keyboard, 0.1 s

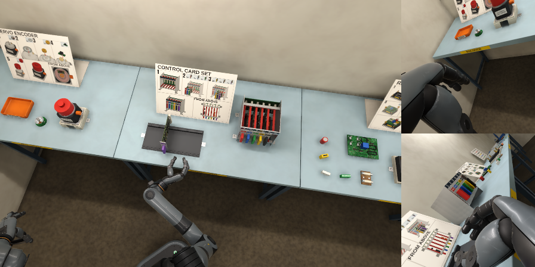R -111 1293 384, 16 0 99, 99 1 -16, 29, tips 17 24 123, 26 70 124, 6 70 124, -15 70 121. L -717 1135 54, 0 100 0, 55 0 -83, 96, tips 17 13 122, 29 -106 123, 6 -107 125, -18 -107 121. Base. Camera 1368, 0 93 38, 100 0 0

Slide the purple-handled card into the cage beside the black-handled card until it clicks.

R> a21 w3
